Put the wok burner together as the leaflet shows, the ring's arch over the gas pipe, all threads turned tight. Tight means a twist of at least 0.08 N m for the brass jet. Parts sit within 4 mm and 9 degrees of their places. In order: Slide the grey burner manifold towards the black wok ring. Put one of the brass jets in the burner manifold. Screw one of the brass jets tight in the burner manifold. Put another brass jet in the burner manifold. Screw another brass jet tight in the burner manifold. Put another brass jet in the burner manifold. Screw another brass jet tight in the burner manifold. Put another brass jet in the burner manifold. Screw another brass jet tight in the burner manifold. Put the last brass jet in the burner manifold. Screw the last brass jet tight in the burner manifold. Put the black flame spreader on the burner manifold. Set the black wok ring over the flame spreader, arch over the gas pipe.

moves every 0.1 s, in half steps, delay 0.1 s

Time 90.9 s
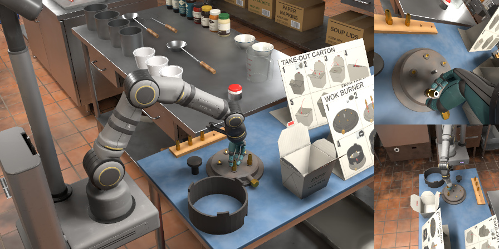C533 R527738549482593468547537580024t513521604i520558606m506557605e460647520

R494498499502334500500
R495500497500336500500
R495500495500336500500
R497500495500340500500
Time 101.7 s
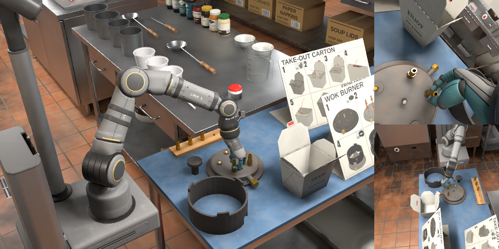C533 R527738549482594531547535419011t512528604i519550605m505553606e450653542

R494500501498662500500
R495500503498642502500
R497500503500618502500t501508498i500498500m500495498
R498502502500580502500t500502499i500499500m500498499
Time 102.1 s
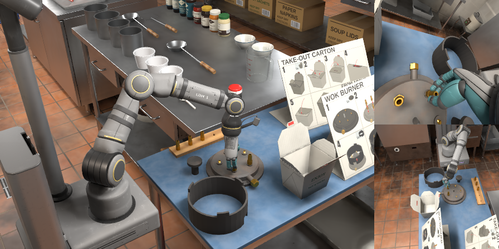C533 R527738549515594531461534414011t511528604i519550605m505554606e454660549

R500502500500546500500t500499500i500500499m500500499
R500500500t500498500i500501499m500501500
Rt500498500i500502500m500502500
Rt500497500i500503500m500503500
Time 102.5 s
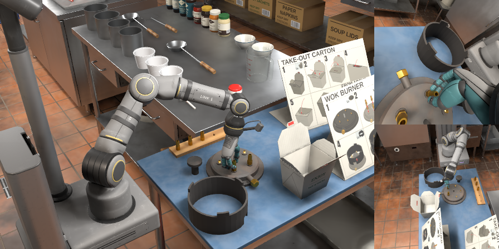C533 R527738549524594524434534433013t511527604i520551605m505555605e456663549

Rt500494500i500506500m500506500
Rt501494500i500506500m500503500
hold
R502500500502494500500
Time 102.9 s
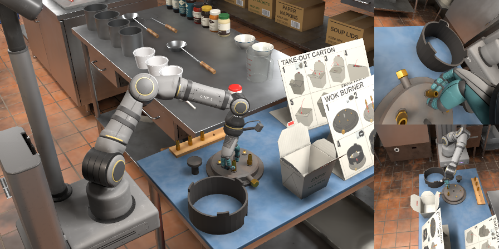C533 R527738549524594524434534433021t511523604i520555605m505559605e456663549

R502502498502464500500t501499500
R503502497502426500500
R505504497502384502500
R508504498502358502500
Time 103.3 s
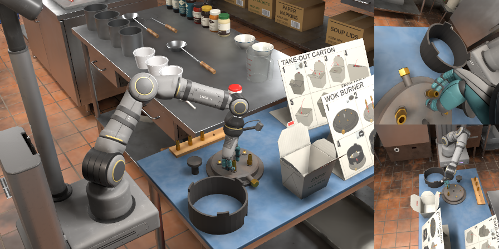C533 R527738549521594527444534425026t512520604i520558605m505559605e456662549

R508504498502342500500
R508504500502336500500
R507504503502332500500
R507504503502332500500
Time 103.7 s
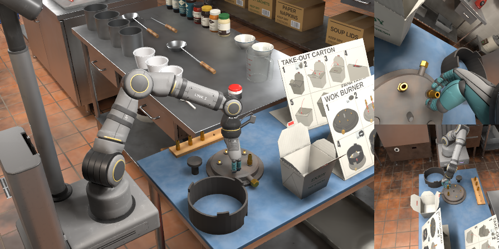C533 R527739549495593535512536407026t513520604i520558605m505559605e452655545

R505504505502332502500
R503504505500332502500
R503504505500332500500
R501504506500334500500
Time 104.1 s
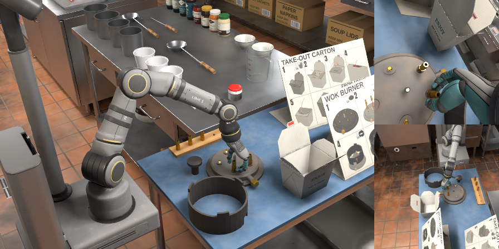C533 R527740550468593519579537451026t513520604i520558605m505559605e453649536

R501502506502344500500
R499502504500362500500t500502500i500499500m500497499
R501500504502400500500t500504500i500497500m500495499
R500500502500440500500t500504500m500495500
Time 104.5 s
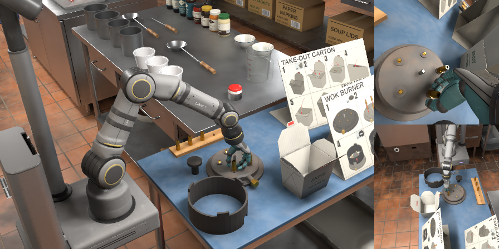C533 R527741550464593489589538525026t513520604i520558605m505559605e457647526

Rt500504500i500496500m500496500
Rt500504500i500496500m500496500
Rm500495500
Rt500504500i500496500
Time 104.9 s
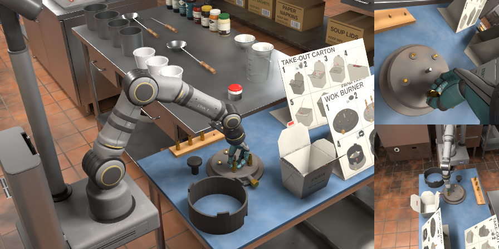C533 R527741550468593480580538547016t513525604i520554605m505553605e458647524

Rt500499500i500496500m500501500
hold
R500500498500502502500t500503499i499500500m500498499
R500500498502520502500t501509498i499498499m500495499
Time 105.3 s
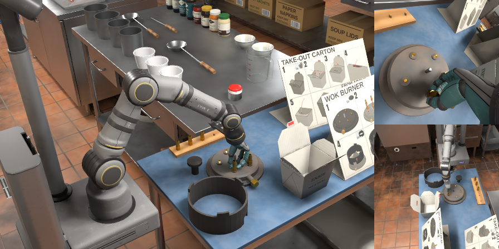C533 R527741550468593480580537547015t513524605i520551605m505553605e459647524

R499498496502540502500t501510498i499497499m500494499
R499498496502558502500t500508498
R501500496500566502500t500508498i500496499m500493497e483502528
R501500496500570500500t500509497m499492496
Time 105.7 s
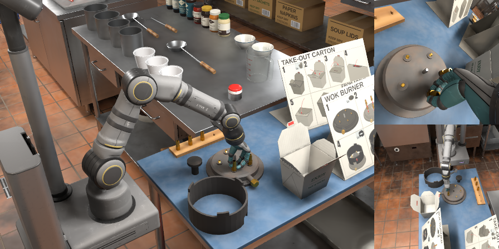C533 R527741550465593486586537535013t513527604i519551605m506553606e458647525

R499500496500572500500t501511497i499495498m499491496
R499500496500572500500t501512496i499495498m499490496
R499500494500572500500t502513496i499495498
R499500494500572502500t503513496m500489496
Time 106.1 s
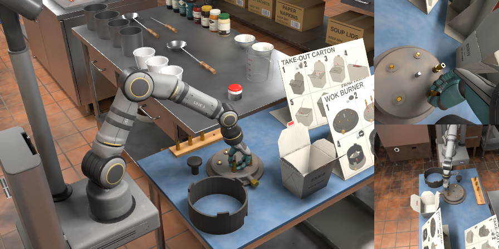C533 R527741550463593502593537497011t511528604i520549605m505553606e455647529

R499500494498574502500
R499500494498574502500t504513496
R497500495498572502500
R497500495500572502500
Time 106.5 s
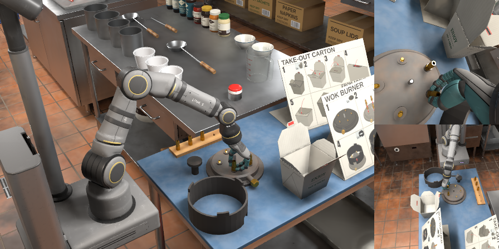C533 R527741549466593516585537463011t510528604i520549604m507554606e453648534

R497500495500572502500t506513496
R494500493500574502500
R494500493498574502500t508513496
R495500495498574502500
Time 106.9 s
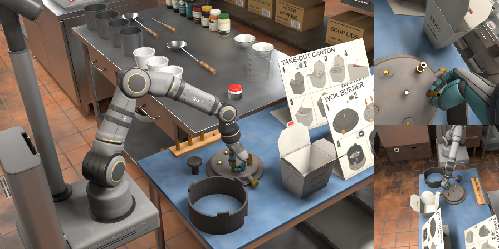C533 R527741549475593528565537434011t509528604i520549604m507554606e452650538

R492500493500572502500
R491500496500572502500
R491500496501572504500i499498499m497486493
R489500496501574504500t502512496m497487494
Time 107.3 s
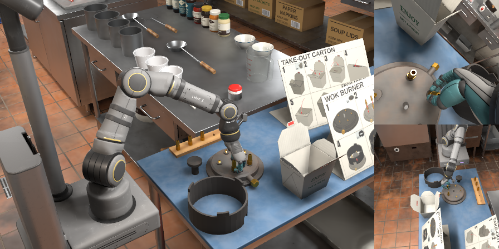C533 R527741549487593535536537415011t515528604i520548604m507554606e451653542

R491500498501570504500
R494500499500552502500t501511497
Rt501512496
hold
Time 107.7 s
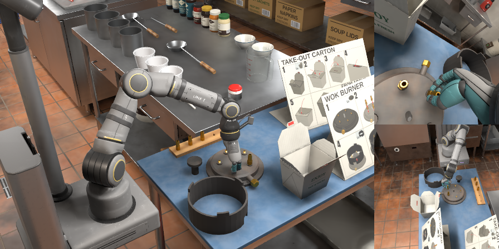C533 R527741549499593537506537407011t514527604i520549604m504552605e452655545

R496500501502504502500t502513496
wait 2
R498500500502498502500t501510497i499498500m500492497
R498500500502496502500t500503499i500499500m500497499
R498500500502498502500t500499500i500501500m500501500
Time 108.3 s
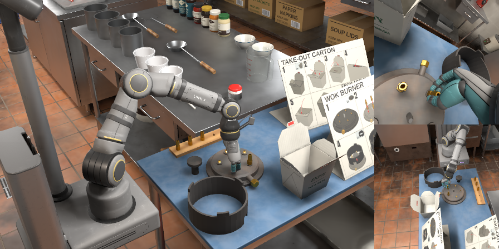C533 R527741549500593537503537407011t514527604i520549604m504553605e452656545

R496498501502500502500i500501500
R498490500502502502500t501498500i500502500m500502500
R498476498t501498500i500503500m500503500
R498444500t500495500i500506500m500505500
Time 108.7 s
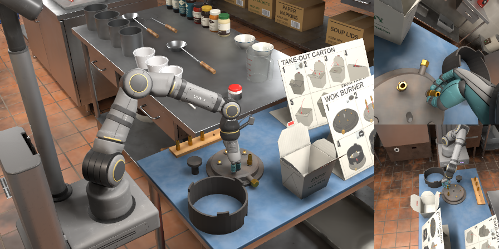C533 R527740549500593537503537407014t513526604i520551605m504554605e452656545

R497416505500496500500t500498500i499503500m500502500
R489402527496474499500t499495500i500506500m500504500
R481406553489446498500m501502500
R468438580485418497500i500504500
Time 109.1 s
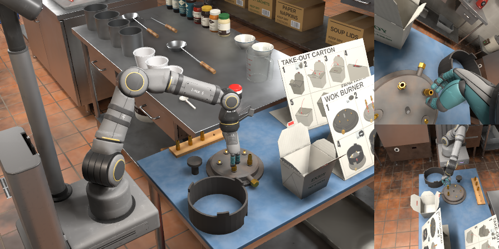C533 R526732549500593538503538407022t514522604i520555605m504558605e449652542

R460474600480402494500m501501500e450488506
R454506610480392492500e450494513
R451524615481388488500t500499500
R449530615485386485500
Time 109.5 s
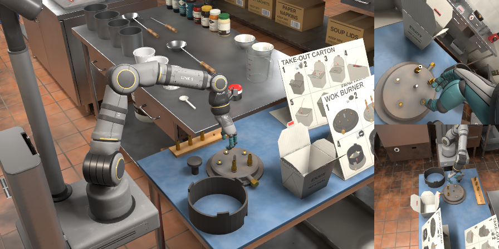C533 R520723563487596525547529416028t513519604i520560605m505560605e442649542

R449532615486386483500
R449532615490386482500
R446532614492388481500
R446534614496388480500
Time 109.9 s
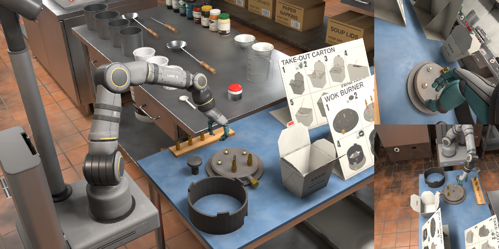C533 R512728580485599508588517456029t513519604i520560605m506560605e435649543

R448532609500390480500
R451530598502400481500
R459524584505414483500
R468518562505434487500
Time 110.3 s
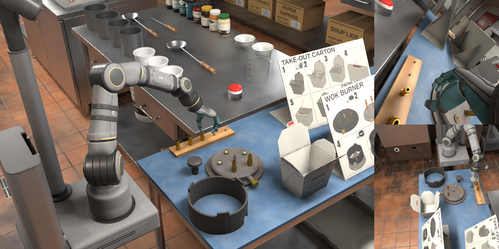C533 R505733597493600499599507512029t513519604i520560605m506560605e432648543

R480512543504454491500
R490506522
hold
R498500502502496500500
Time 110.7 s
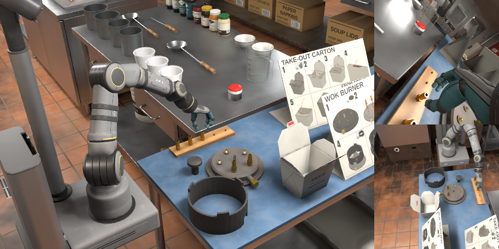C533 R501736605500600500591501541029t513519604i520560605m506560605e433648542

hold
hold
hold
hold
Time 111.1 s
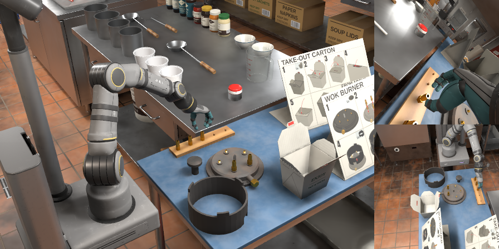C533 R500736605500600500590500543029t513519604i520560605m506560605e433648542

hold
R504500499
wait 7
R501512496
R501526496498502500500
R501540496
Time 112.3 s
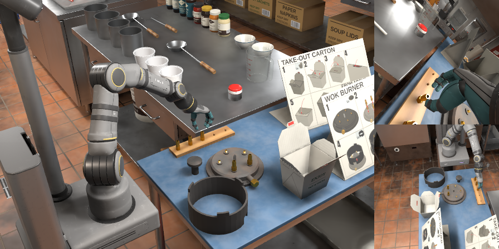C533 R500736606500600500590500543029t513519604i520560605m506560605e433648542

R502546498t500502500i500499500m500497500
R502542498t500505500i500497500m500495500
R502532498m500495500
Rt500504500i500497500m500495500
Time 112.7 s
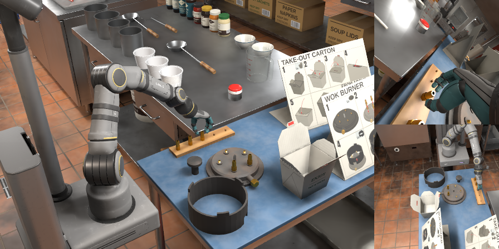C533 R500743605500600499591501542026t513520604i520559605m506558605e433650546

Rt500504500i500497500m500495500
Ri500497500m500495500
Rt500503500i500497500m500495500
Rt500503500i500497500m500495500
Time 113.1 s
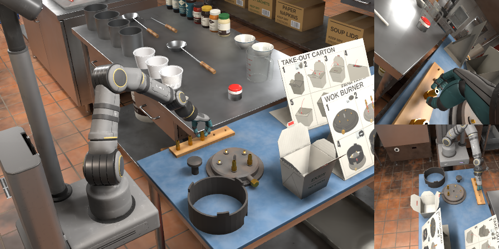C533 R500745605500600499591500542016t513525604i520555605m506552605e433651547

Rt500504501i500497501m500495500
Rt500504500i500497500m500499499
Rt500499500i500496500m500500499
Ri500494500
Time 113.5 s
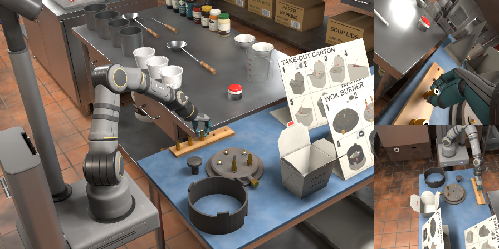C533 R500745605500600500591500542010t513527605i520552605m506548606e433651547

Rt500504499i500499500m500498500
R500498498t500510498i500499499m499496499
R500488498t500509498i499501499
R502472498500498500500t500508498i499498499
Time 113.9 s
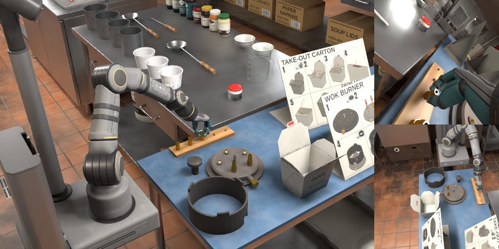C533 R500745605500600500591500542010t513527605i520550606m506548605e433651547

R510438492500490500500t501507498i499496499m500496498
R521410481500480500500t501507498i499495498
R540408465500460502500t500508498m500495498e547452412
R557422449500442502500m500496498e566460404
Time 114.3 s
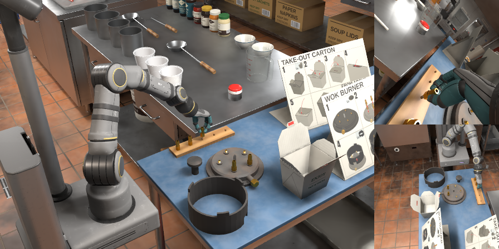C533 R501738604500600499589500545008t513529604i520551605m505548605e434648542

R571442440500428502500e579474408
R578456434502420500500t500510497i499495499m500496498e584488415
R580464434502418498500t500511496m500495498
R586470431504412499500i499494498
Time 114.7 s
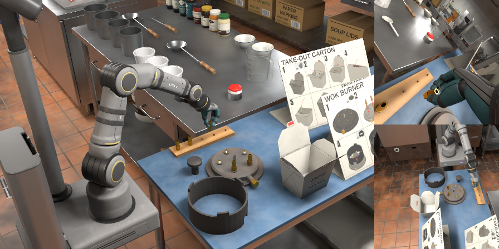C533 R508729598498600498574502567007t513529605i520551605m505547605e445643529

R594470425504402499500
R605474416504392501500
R612484409504384501500
R606506410504392501500
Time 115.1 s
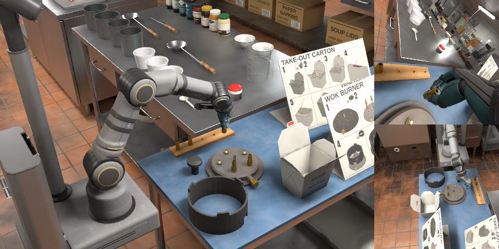C533 R523724585500600498529502596007t513530604i520551605m505547605e459646520

R583544427504416501500
R553568450502444500500
R527568472
R510550488
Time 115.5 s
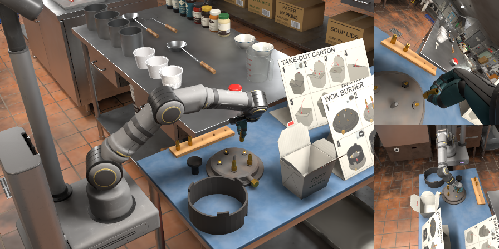C533 R537728574500600500480500598007t513530604i520551605m505547605e477660517

R503528495500496500500
hold
hold
hold
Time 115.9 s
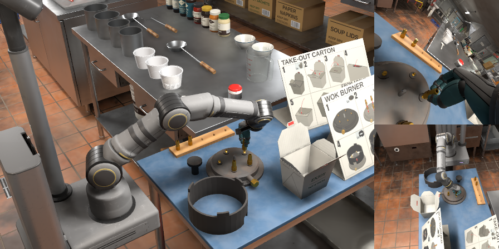C533 R539734572500600500474500597007t513530604i520551605m505547605e480664517

hold
hold
hold
R498498500
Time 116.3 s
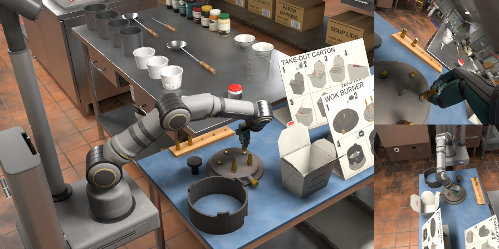C533 R539734572500600500474500597007t513530604i520551605m505547605e480665517

hold
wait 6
R502502500
R502504502502500500500
R502508502
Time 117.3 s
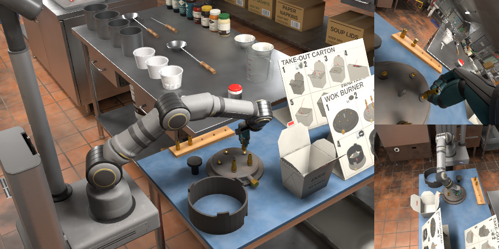C533 R538734573500600500474500597007t513530604i520551605m505547605e480664517

R502510502503500497500
R502512502
R502512502
R500510500t501510497m499494497
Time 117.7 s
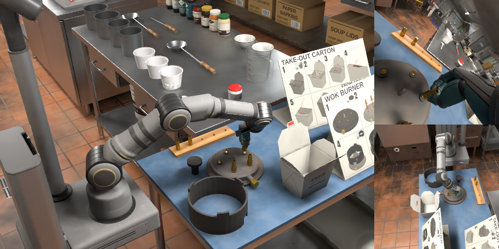C533 R539735573501600501474500597007t513530604i520551605m505547605e480665517

R500508500
hold
R500504500t500508498i500495499m500496498
Rt499507498i500496499
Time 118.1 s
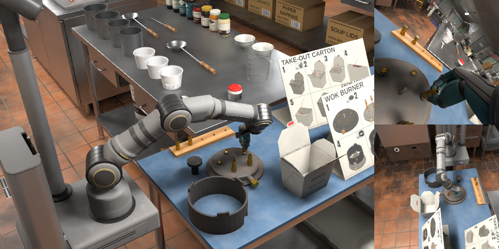C533 R539737573501600501474499597007t513529604i519551605m505546605e481665517

hold
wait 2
R500500500496530501500
R500500500490562500500
R498500500484604503500
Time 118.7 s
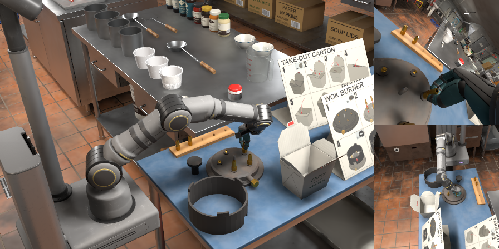C533 R539737573501600501476499597007t514529605i520551605m505546605e480665517

R498500500480632504500
R498500500481652508500t501508498
R500500498482660510500t502510497i499496498
R500500498488664511500t503511497i499495499m500496498
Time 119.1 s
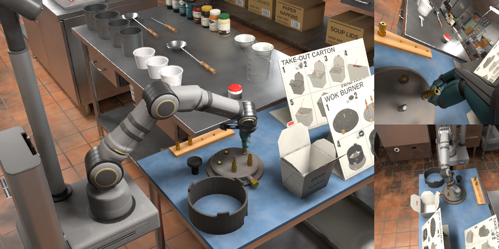C533 R539738573497600491535509593007t511529604i520550605m505546604e470655521

R500500500492664512500t503510497
R500500500496666509500i498494498
R500500500496666509500e438552623
R500498500498666509500
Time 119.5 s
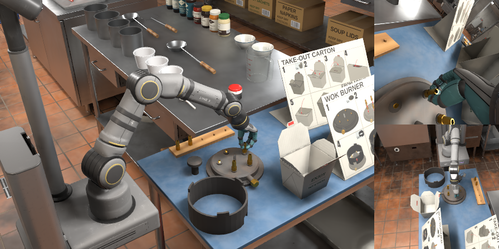C533 R538738573482598495592519535006t512530604i520551605m505546604e459653536

R500498500500666508500
R500498500502666508500
R500498500504666507500
R500498500508666507500
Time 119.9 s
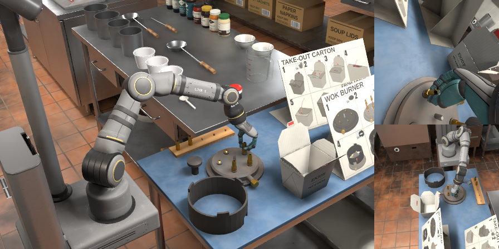C533 R538738573479597510589524462007t512529605i520551605m505546604e454663551

R498498500509666506500
R498500500511664504500
R498500500511662502500
R500500500508646500500
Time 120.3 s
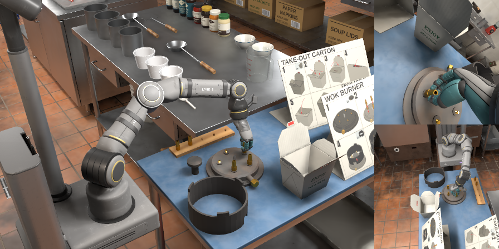C533 R538738573495596529518530406007t511529605i520551605m505547605e460674555

R500500500508624500500t503508498i499495499m500496499
R502502500506586499500t501503499i500498499m500499499
R504502499504550499500t500499500i500501500m500501500
R504502499502524500500t500499500
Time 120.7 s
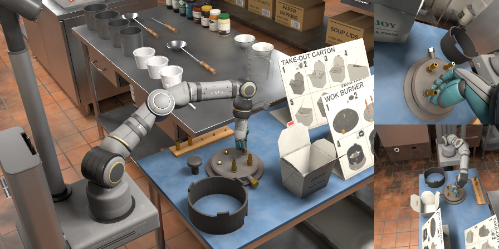C533 R538737573517594529454534418008t511529605i520552605m505547605e468680552

Rt500498500i500502500m500502500
Rt500498500i500503500m500503500
Rt501494500i500507500m500508500
Rt501494500i500509501m501510501
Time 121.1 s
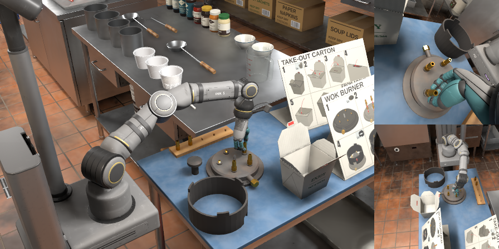C533 R538738574520594528446534423012t511527605i520553605m504549604e469680551

Ri500508500m501511501
Rt501498500i500502500m502511502
R501500496500480500500i500498500m501511502
R505502493500450502500i500496500m501510503
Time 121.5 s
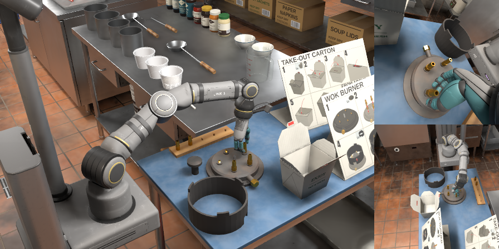C533 R538738573520594528446534423024t512521605i520562605m505554603e469680551

R505500495500410500500m500502501e467478519
R505500495500376500500m500496500
R506498499500352500500
R506498499500338500500m500496500
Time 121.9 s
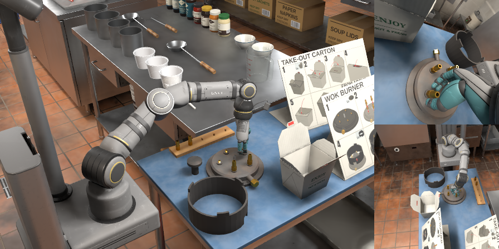C533 R539738573509594534476535409026t512521605i520558605m506562606e466678553

R506498501500334500500
R504500501500332500500
R505500503500332500500
R503500503500332500500
